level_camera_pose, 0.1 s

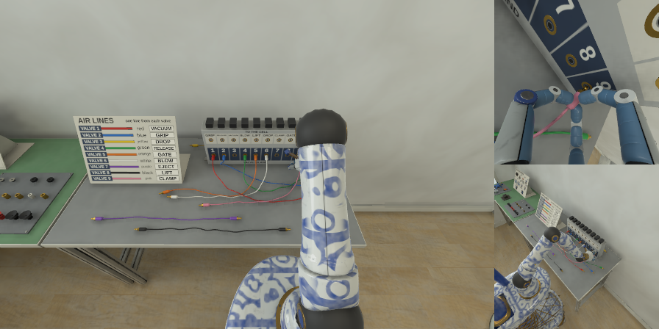R 241 682 645, -1 64 77, 87 -37 33, 11, tips 0 -14 132, 11 5 132, -13 7 132. Base. Head 0 48. Camera 1595, 0 74 67, 100 0 0
R560671411499564577587463533011t500500500i500500500m500500500 B500500500 E500500

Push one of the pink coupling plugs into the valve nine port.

R560669413499563578587462532000t500508493i500500501m508491492
